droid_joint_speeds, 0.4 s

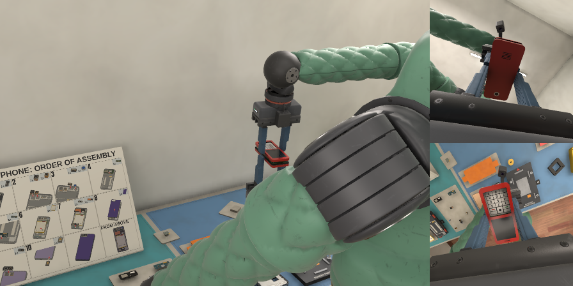R joints 73 62 -79 135 77 -93 -80, 562 -249 356, 6 -3 -100, -47 -88 0, 47. L joints 41 3 -87 78 -138 -99 129, 561 -248 323, 0 0 100, 46 89 0, 48. Torso joints 881. Base. Camera -190 804 942, 61 -68 -41, -73 -68 4

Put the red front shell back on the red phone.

[-0.01, 0.00, -0.01, 0.00, -0.02, 0.01, 0.00, 0.66, 0.00, 0.00, 0.00, 0.00, 0.00, 0.00, 0.00, 0.66, 0.000, 0.000, 0.000, 0.000]
